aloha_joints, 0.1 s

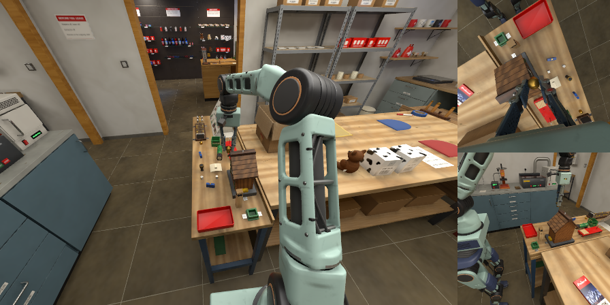R joints 12 37 31 73 -18 75 -153, 601 71 300, 1 1 -100, 15 99 1, 26. Torso joints 450. Base. Camera 6 127 738, 78 -8 -62, -10 -100 0
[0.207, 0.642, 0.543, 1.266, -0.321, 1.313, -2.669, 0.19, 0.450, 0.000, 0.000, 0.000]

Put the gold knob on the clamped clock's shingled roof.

[0.269, 0.670, 0.552, 1.172, -0.341, 1.383, -2.840, 0.00, 0.450, 0.000, 0.000, 0.000]
